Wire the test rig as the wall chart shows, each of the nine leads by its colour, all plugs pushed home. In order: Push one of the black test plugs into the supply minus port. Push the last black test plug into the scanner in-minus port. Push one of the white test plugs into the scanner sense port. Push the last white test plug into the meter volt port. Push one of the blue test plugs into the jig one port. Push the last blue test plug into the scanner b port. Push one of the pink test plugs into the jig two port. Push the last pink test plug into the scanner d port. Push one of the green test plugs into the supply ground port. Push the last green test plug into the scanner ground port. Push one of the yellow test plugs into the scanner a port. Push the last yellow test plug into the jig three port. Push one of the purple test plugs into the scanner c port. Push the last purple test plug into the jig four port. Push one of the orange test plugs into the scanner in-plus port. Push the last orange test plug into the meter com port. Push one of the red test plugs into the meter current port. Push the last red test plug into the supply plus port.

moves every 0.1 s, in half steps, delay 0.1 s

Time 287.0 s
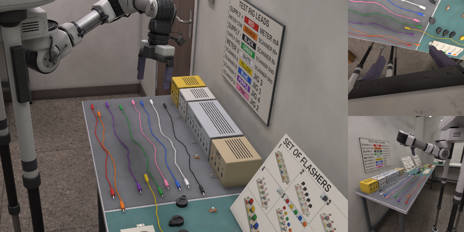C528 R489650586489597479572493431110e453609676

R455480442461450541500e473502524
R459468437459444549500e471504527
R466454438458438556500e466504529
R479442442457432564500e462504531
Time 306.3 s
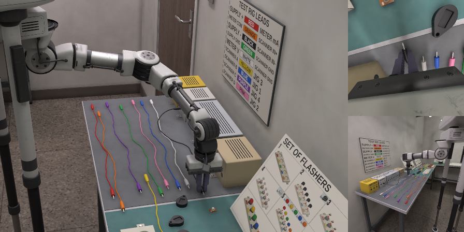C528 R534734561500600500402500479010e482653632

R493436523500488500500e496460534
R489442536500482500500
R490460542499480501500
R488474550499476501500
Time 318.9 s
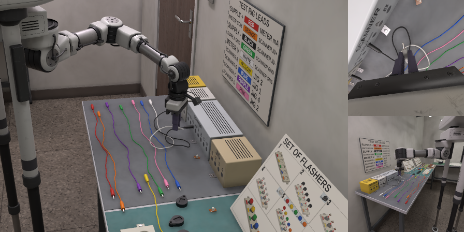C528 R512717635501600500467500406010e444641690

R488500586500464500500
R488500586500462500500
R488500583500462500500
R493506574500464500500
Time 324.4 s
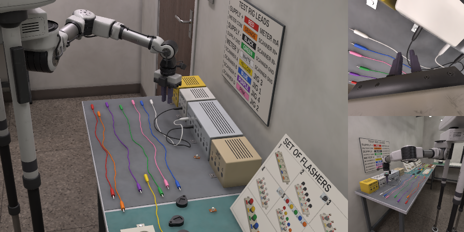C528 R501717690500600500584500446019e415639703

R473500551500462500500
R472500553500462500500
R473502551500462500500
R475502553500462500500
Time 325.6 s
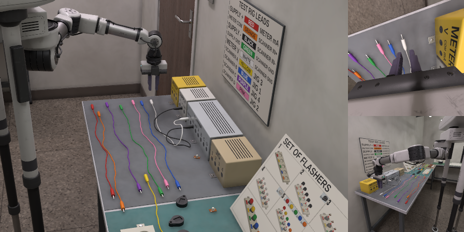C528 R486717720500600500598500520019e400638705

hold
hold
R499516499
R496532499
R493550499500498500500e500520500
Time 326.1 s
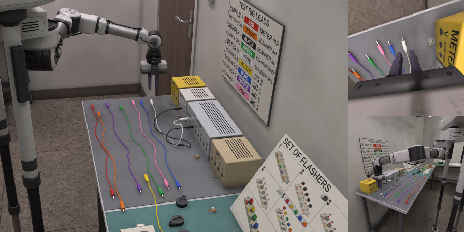C528 R486718720500600500598500521019e399639705

R494558500
R497556500
R500550500
R500538500
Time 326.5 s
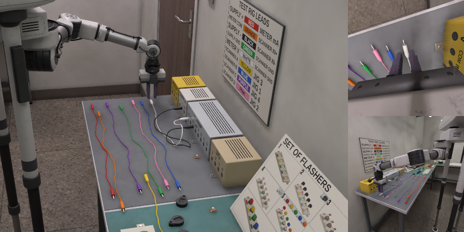C528 R485729720500600500598500522019e400645705

R500526500
R500512500
hold
hold
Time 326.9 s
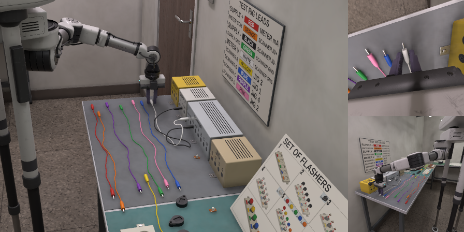C528 R485735720500600500598500521019e401648705

R500504500500500500481
hold
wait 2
R500504500501500499500
hold
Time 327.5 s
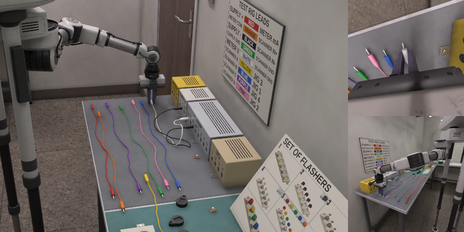C528 R485735720500600500598500521010e400648705

R503492500e497488500
R503470500e499476501
R501450501500508500500e493468502
R500446503500518500500e493472502
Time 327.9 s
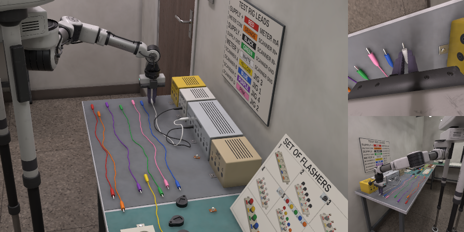C528 R485733720500600501598500521010e400646705

R504456504500526500500e497476503
R506470505499532501500
R506480508500536500500
R505486507500538500500
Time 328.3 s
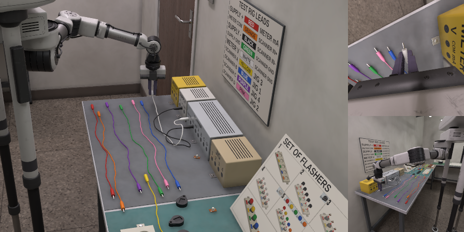C528 R486723721500600500600500504010e400641705

R505486507500538500500
R507486507500538500500
R507486507500538500500
R506488505501538501500
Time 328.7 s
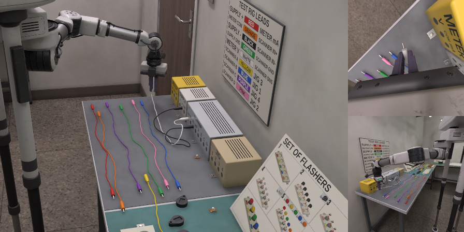C528 R487720722500600500597500476010e400641705

R505490507501538501500
R506492508500538500500e507488498
R506494508500538500500
R506494505500538500500
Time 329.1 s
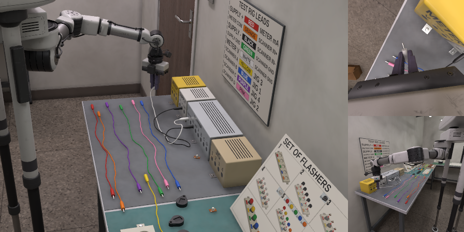C528 R488718724500600500587500450010e402640705

R506496505500536500500
R506500508500536500500
R506500508500538500500
R506500505500538500500e508500499
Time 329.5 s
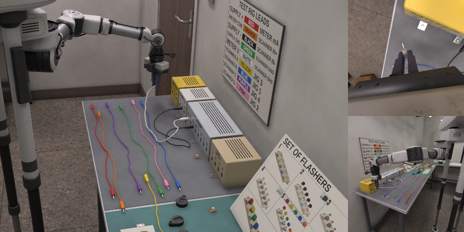C528 R489717725500600500570500429010e403640705

R506500505500534500500e511496499
R505500507500530500500
R506508505501528499500
R509518505501528499500
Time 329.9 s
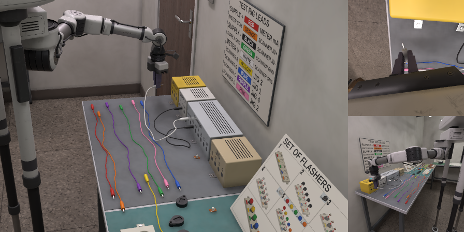C528 R491717726500600500550500413010e405640705

R516530506500530500500
R523542507501528501500
R529542507501522501500
R530524508500512500500
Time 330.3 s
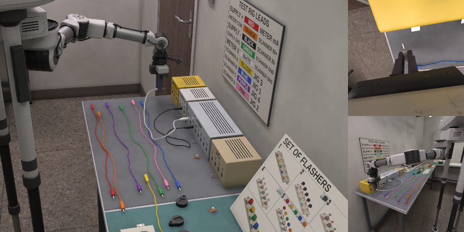C528 R494723728500600500530500405010e409645704

R523508504
R511500502
hold
hold
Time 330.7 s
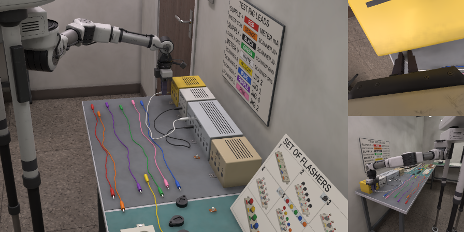C528 R498726729500600500525500403010e414647703

hold
R504500501
R509500502501500499500
R513502503e515494498
R514500505e517494496
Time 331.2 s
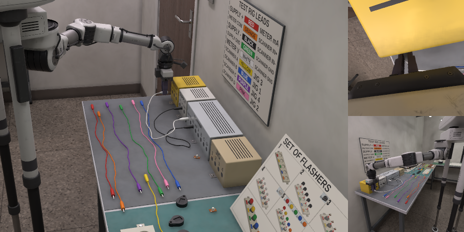C528 R499726729500600500525500403010e415648703

R519498506
R520500504
R522500506
R522500506
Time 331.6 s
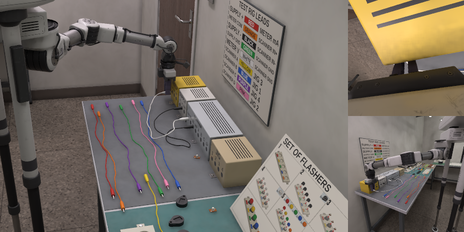C528 R502726730500600500525500403010e419647702

R523500507
R524500506
R517500505
hold
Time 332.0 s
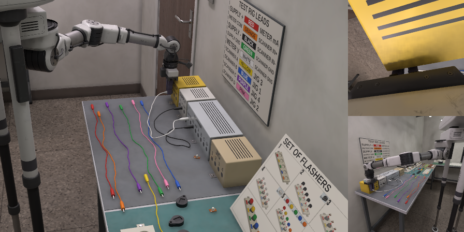C528 R504726730498600499525500403010e423648700

R509500502
R500500500
R499500499
R499500499
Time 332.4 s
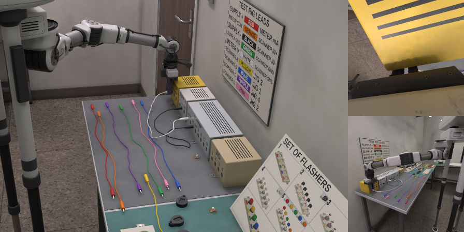C528 R504726730499600500525500403010e422648701

hold
hold
R499500499500502500510
R499500499500502500509
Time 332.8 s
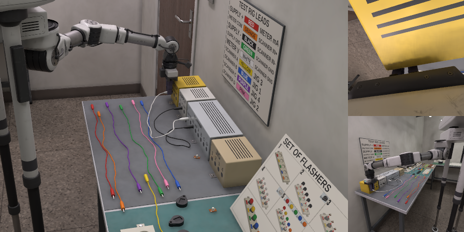C528 R504727730500600501525500403010e421648701

hold
hold
R497488500
R493468499500502500500
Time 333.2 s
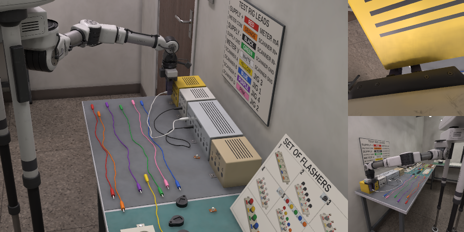C528 R504727730500600501524500403019e420648701

R486458495500506500500
R475462492500512500500e469474510
R472474475499520501500e462474509
R475480446499526501500e462478509
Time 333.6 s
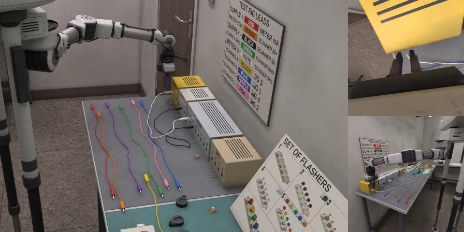C528 R500719729500600501518501402019e416644703

R488488420500530500500e471484506
R500496401500530500500e487488502
R508500392499528501500e503494500
R510502389499528501500
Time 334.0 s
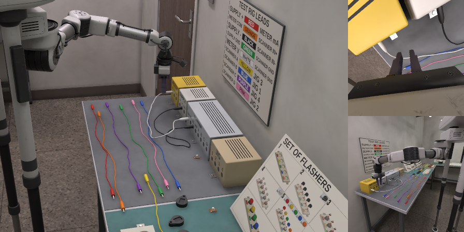C528 R498717711500600501497501400019e410640704

R512500390500528500500e517494496
R510502389500528500500e527494494
R512502390499528501500e527496494
R512500390497528500500e538498491
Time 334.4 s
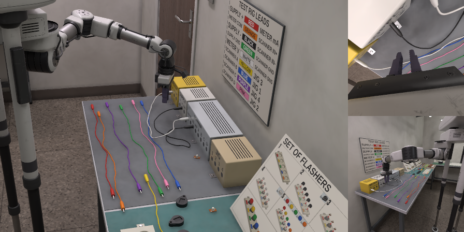C528 R501717688500600501477501403019e413639703

R512502390499528499500e539496489
R510502389500528500500
R510498392500528500500
R512500390499528501500
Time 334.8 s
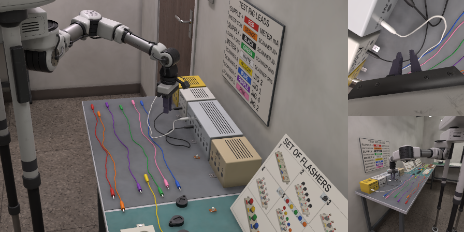C528 R503717665500600501457501410019e422638701

R512500390499528501500e558502477
R512502390500528500500e562500472
R510500392500528500500e566504468
R510500392500528500500e568506462
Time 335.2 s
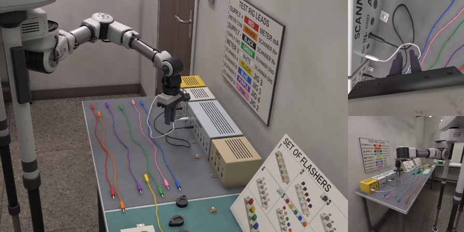C528 R506717642500600501439501420019e434639696

R509502390500528500500e568504456
R510502389500528500500e569508452
R512498390499528499500e569508446
R512500390497528500500e569506441
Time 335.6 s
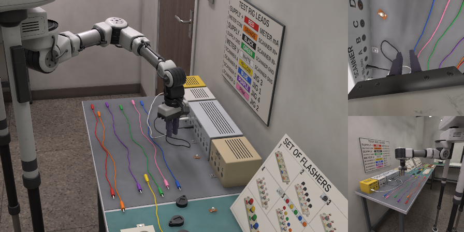C528 R508717618500600501424501435019e449640687

R510502392499528501500e568506432
R510500392500528500500e565504429
R510500389500528500500e561506425
R512500390499528499500
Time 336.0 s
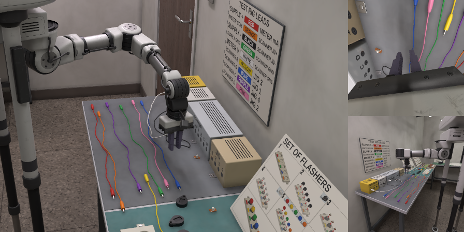C528 R511717595500600500413500451019e463641673

R512500393499528499500
R511500400500526500500e545506419
R506500417500522500500e534502431
R505500440500514500500e522498450
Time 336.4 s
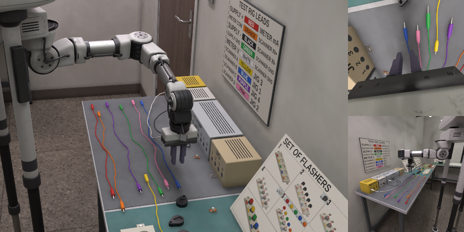C528 R513717573500600500405500470019e475644656

R504502466500508500500
hold
hold
R500500500499500499500
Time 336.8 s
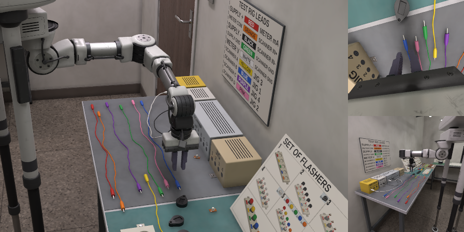C528 R514717567499600501403500475019e478643648

hold
hold
R500516500
R500532500
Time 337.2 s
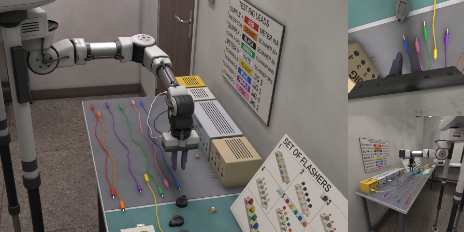C528 R514718567500600500403500475019e478644648

R501550499
R501558499
R501558499e500524494
R500550500
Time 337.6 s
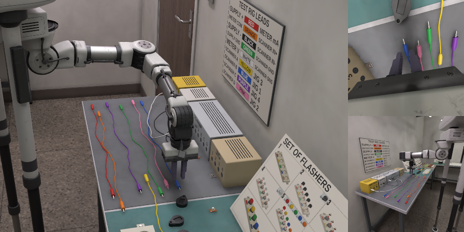C528 R514728567500600500403500475019e478649647

R500536500
R500524500
R500512500
hold
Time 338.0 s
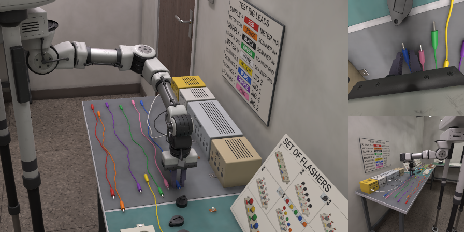C528 R514735567500600500403500475019e478653646

hold
R500504500500500500481
hold
hold
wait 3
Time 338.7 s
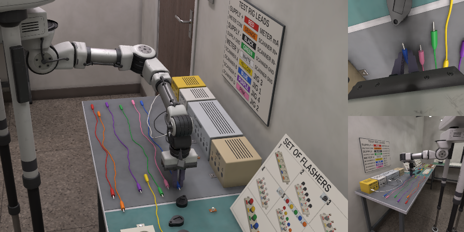C528 R514735567500600500403500475010e478653646

R501492501
R501470501
R503450503500494500500
R505446510500484500500
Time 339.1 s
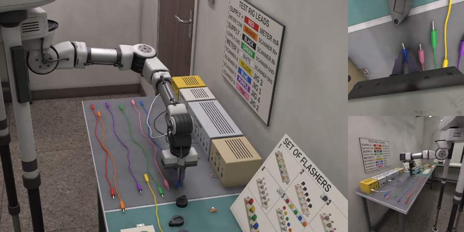C528 R514733567500600500403500475010e478652647

R507456517500474500500e495476517
R510470519500468500500e497480513
R511482521500464500500e495484514
R511484523500464500500
